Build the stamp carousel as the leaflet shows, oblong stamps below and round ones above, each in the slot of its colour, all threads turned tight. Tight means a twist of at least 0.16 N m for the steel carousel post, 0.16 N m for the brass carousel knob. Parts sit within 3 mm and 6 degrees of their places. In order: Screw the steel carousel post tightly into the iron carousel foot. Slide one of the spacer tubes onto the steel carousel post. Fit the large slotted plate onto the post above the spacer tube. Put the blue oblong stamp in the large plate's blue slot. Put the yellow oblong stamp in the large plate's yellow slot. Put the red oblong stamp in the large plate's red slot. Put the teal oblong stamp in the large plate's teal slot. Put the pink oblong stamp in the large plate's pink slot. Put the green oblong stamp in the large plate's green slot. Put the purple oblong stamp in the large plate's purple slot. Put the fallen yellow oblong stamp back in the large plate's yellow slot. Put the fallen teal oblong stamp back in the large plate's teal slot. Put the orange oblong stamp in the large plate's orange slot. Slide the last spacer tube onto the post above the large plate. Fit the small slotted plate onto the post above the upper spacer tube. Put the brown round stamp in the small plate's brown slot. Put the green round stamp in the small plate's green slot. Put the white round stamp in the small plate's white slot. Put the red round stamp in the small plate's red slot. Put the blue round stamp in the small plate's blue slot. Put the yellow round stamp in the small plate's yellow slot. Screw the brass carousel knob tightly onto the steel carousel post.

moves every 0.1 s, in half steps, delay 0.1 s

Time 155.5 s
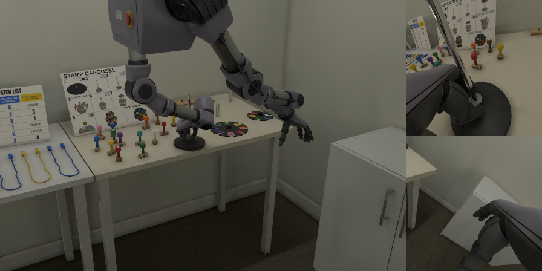C524 R594676645500600500587500549096t515488623i526605624m505606625r484606622l460602603e534591569 L487687683516593531589500454021t515472624i522435625m505436625r488459557l473461552e443611610

L496500505502612499500
L497500507499612498500
L499500506499604498500
L499500506501584497500
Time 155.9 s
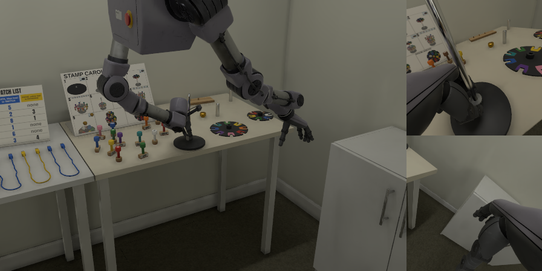C524 R593676645500600500587500549096t515488623i526605624m505606625r484606622l460602603e534591569 L487688683534594509527500404021t515472623i522435625m505436625r488458556l472460552e420607609

L500500504499572498500
L500500504500566500500
L500500504500560500500
L500500504500556500500
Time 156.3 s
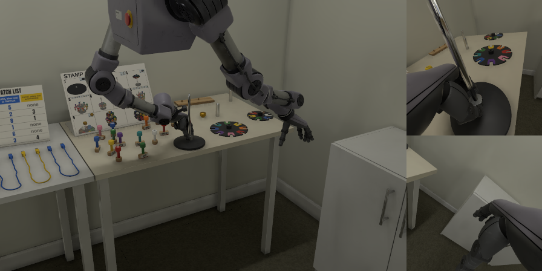C524 R593676645500600500587500549096t515488623i526605624m505606625r484606622l460602603e534591569 L487688683534593489471500404021t515472624i522435625m505436625r488458556l472460552e409604618

L502500503500556500500
L502500503500558500500
L502502503499564503500
L504502502499570503500
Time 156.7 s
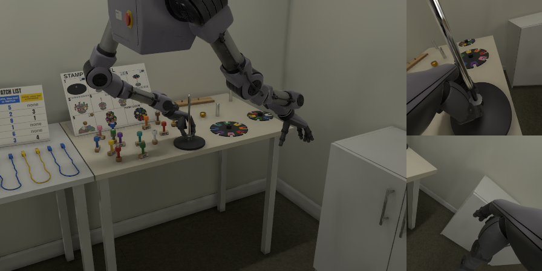C524 R593676645500600500587500549096t515488623i526605624m505606625r484606622l460602603e534591569 L487688683528593477435501424021t516472624i522435625m505437625r488458556l472460552e405602630

L504500502498576501500
L506502501498588501500t499490498m500502500r500499499l500500499
L507500500498602501500
L507500500498610501500
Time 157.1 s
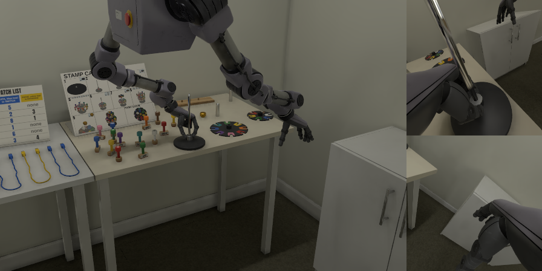C524 R593676645500600500587500549096t515488623i526605624m505606625r484606622l460602603e534591569 L487688683510594467405500470021t516473624i522436625m505437624r488458556l472460551e409599648

L506500498498612501500
L508500497498614501500
L507502496498610504500
L506500494498612504500
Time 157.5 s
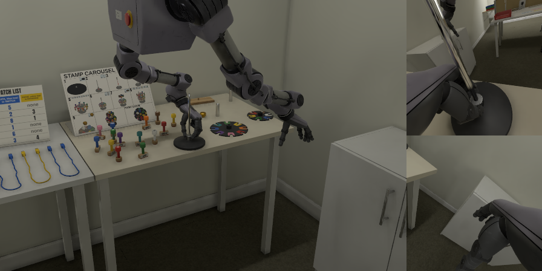C524 R593676645500600500587500549096t515488623i526605624m505606625r484606622l460602603e534591569 L488688683484594470412500548021t516472624i522435625m505437625r488457556l472460551e432602659

L505500492498610504500
L503500493500590504500
L501498494500564504500t499493498i500505498
L500498496500536504500t500498500i500502500m500501500
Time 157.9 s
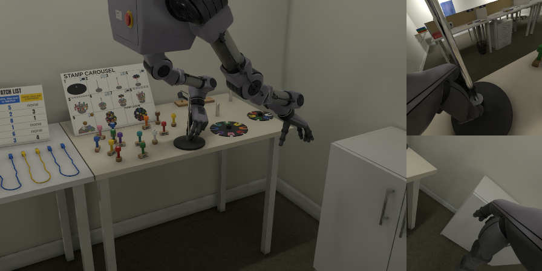C524 R594676645500600500587500549096t515488623i526605624m505606625r484606622l460602603e534591569 L488688683467594489468500595021t515472624i522435625m505437625r488457556l472460551e459602658

L501498497499514503500t500501500i500499500m500499500
hold
Li500499500m500499500
L500500500t500501500i500499500m500498500
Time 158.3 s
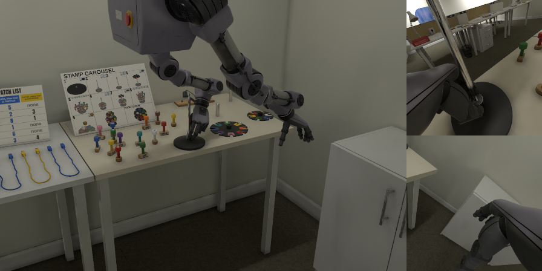C524 R593676645500600500587500549096t515488623i526605624m505606625r484606622l460602603e534591569 L488688683465594494484500599024t515474624i522434626m505436625r488457556l472460551e464602657

Lt500503500i500497500m500497500
Lt500504500i500496500m500496500
Lt500503500i500496500m500496500r500501502l500501502
Lt500501500m500496500r500502506l500501504
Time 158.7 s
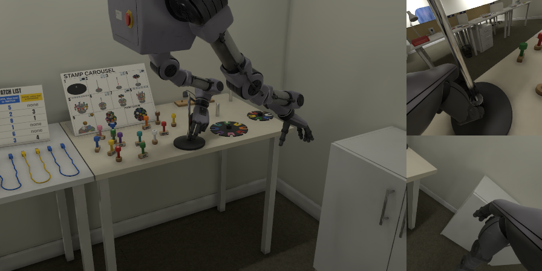C524 R594676645500600500587500549096t515488623i526605624m505606625r484606622l460602603e534591569 L488688683465593494484500599029t515476624i522431626m505433625r488457556l472460551e464602657

L500500500501496502500i500499500r500503506l501502505
L498500501500478500500r500502507l500502505
L498500504500454500500r500501505l500501505
L494502506500422500500
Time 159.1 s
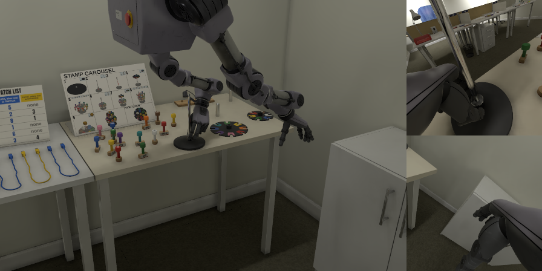C524 R594676645500600500587500549096t515488623i526605624m505606625r484606622l460602603e534591569 L488688683465593492478500597033t515477624i523429626m505429625r489460562l473462556e463602657

L494502506502400499500r500500502
L492500505500388500500l500500501
L492500503499388498500
L494500502501388497500
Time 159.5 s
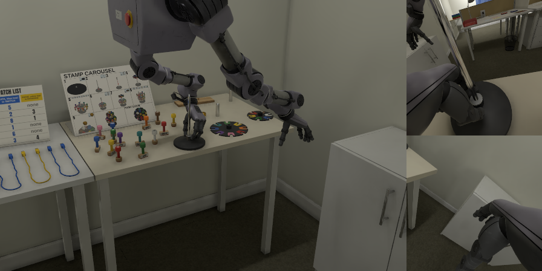C524 R593676645500600500587500549096t515488623i526605624m505606625r484606622l460602603e534591569 L488688684476593473422498563033t515477624i523429626m505429625r489460566l473462559e440603660

L492500498501388497500
L492500498501390497500
L493500497501392497500
L495500496501408497500
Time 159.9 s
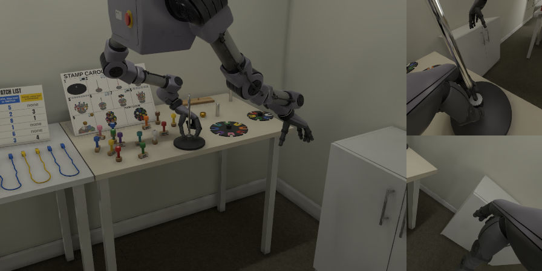C524 R593676645500600500587500549096t515488623i526605624m505606625r484606622l460602603e534591569 L487688683499594465400498498033t515477624i523429626m505429625r489460566l473463559e413599652

L498498497501430497500
L499498498501440497500
L499500498503444498500
L497502495502444499500
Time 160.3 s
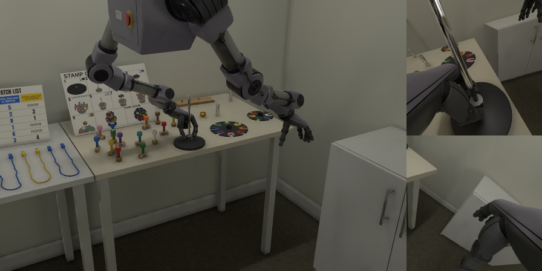C524 R594676645500600500587500549096t515488623i526605624m505606625r484606622l460602603e534591569 L487688684522593472423499436033t515477624i523429626m505429625r489460566l473463559e405600637

L498500494502444499500
L500500496503444501500
L500500496502444499500
L501502494500440500500
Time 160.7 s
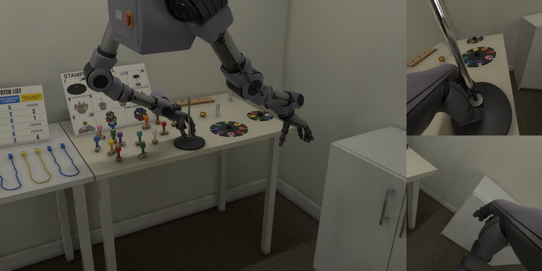C524 R593676645500600500587500549096t515488623i526605624m505606625r484606622l460602603e534591569 L487688683531593482450500413033t515477624i523429626m505429625r489460566l473463559e407603622

L501502494500434500500
L504500495502430499500
L502500496502416499500
L501500494502400499500
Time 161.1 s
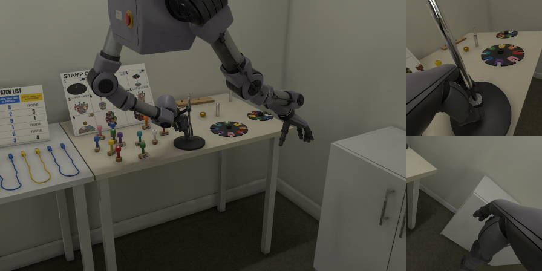C524 R593676645500600500587500549096t515488623i526605624m505606625r484606622l460602603e534591569 L487688683536593500500500400033t515477624i523429626m505429625r489460566l473463559e414606613

L506498494502390499500
L507500496500388500500
L505500497498388501500
L505500497498388501500
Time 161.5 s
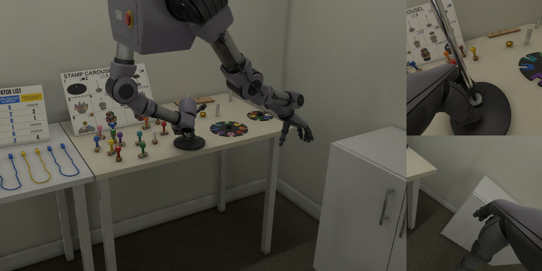C524 R594676644500600500587500549096t515488623i526605624m505606625r484606622l460602603e534591569 L487688683529593522562500421033t515477624i523429626m505429625r489460566l473463559e433610607

L508500497499404503500
L506500498499428503500i500502500
L502500499498456501500t500497500i500505500m500504500
Lt500496500i499506500m500505500
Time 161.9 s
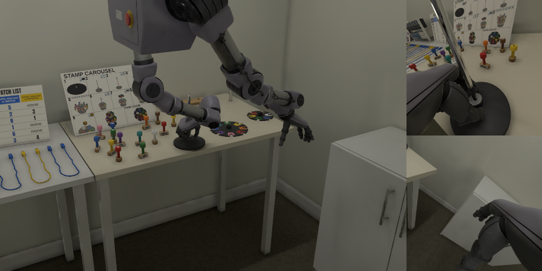C524 R594676645500600500587500549096t515488623i526605624m505606625r484606622l460602603e534591569 L488687683504593537599500488033t515477624i523429626m505429625r489460566l473463559e454611616

Lt500496500i499506500
Lt500496500i499506500m500505500
Lt500497500i500501499m500505500
Lt500501500m500505500
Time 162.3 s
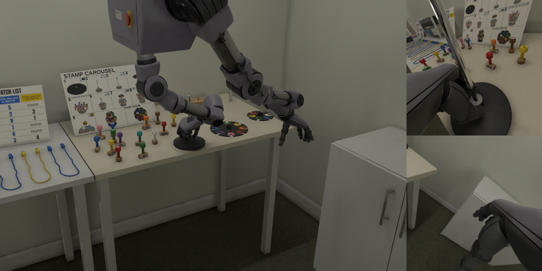C524 R593676645500600500587500549096t515488623i526605624m505606625r484606622l460602603e534591569 L487687683501593536600500496024t515473624i522435626m505434625r489460566l473463559e456611618

Lt500498500i500505499m500501500
Lt500493498i499508499m500502498r500500498l500500498
Lt501490498m500503498r500500497
Lt501490497i499507498m500504498l500500497
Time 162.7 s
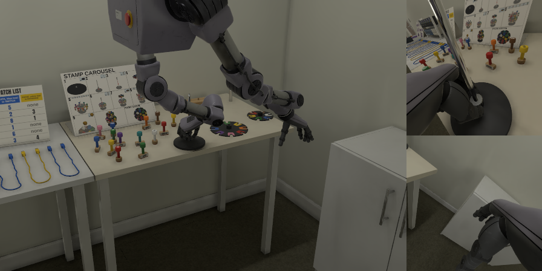C524 R593676645500600500587500549096t515488623i526605624m505606625r484606622l460602603e534591569 L487687683501593536600500496022t515473624i522436626m505436626r489460566l473463559e456611618

Lr500500497
Lt501490498i499508498r500500497l500500498
Lt501490498l500500498
Lr500500497l500500498
